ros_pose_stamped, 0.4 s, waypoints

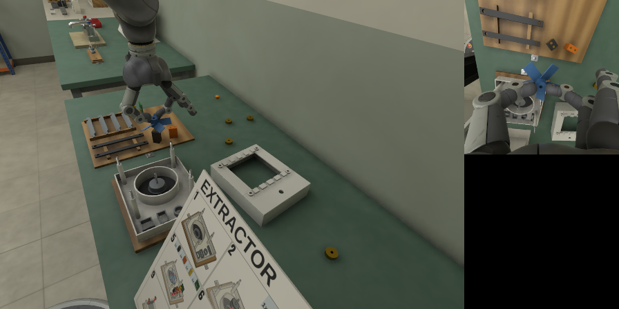R 539 216 135, 1 1 -100, 100 6 1, 14, tips 0 -21 158, 30 108 170, 0 16 160, -30 108 170. Base. Camera 344 -406 511, 48 62 -63, 81 -58 5
pose: {position: {x: 0.5394, y: 0.2158, z: 0.1348}, orientation: {x: -0.685, y: -0.728, z: -0.007, w: 0.000}}
gripper: {position: 0.0137}
thumb: {thumb_x: 0.0000, thumb_y: -0.0206, thumb_z: 0.1581}
index: {index_x: 0.0303, index_y: 0.1076, index_z: 0.1701}
middle: {middle_x: 0.0000, middle_y: 0.0165, middle_z: 0.1598}
ring: {ring_x: -0.0303, ring_y: 0.1076, ring_z: 0.1700}
base: {forward: 0.0000, left: 0.0000, turn_left: 0.000}

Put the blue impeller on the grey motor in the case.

pose: {position: {x: 0.4815, y: 0.0898, z: 0.1434}, orientation: {x: -0.725, y: -0.689, z: -0.002, w: 0.000}}
gripper: {position: 0.0000}
thumb: {thumb_x: 0.0000, thumb_y: -0.0177, thumb_z: 0.1563}
index: {index_x: 0.0303, index_y: 0.1075, index_z: 0.1701}
middle: {middle_x: 0.0000, middle_y: 0.0125, middle_z: 0.1579}
ring: {ring_x: -0.0303, ring_y: 0.1075, ring_z: 0.1701}
